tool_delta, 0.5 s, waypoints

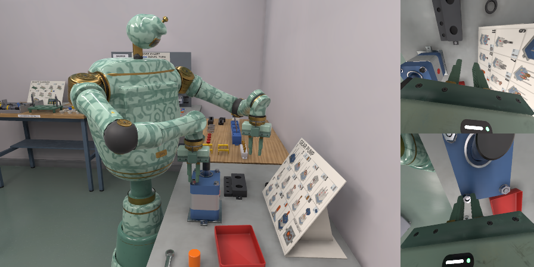R -23 452 954, 0 100 0, 100 0 -8, 16. L 226 399 1095, 0 100 0, 94 0 -33, 26. Base. Camera 621, 0 28 96, 100 0 0

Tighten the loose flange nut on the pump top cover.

R501501499500500530515 L500500500 B500500500
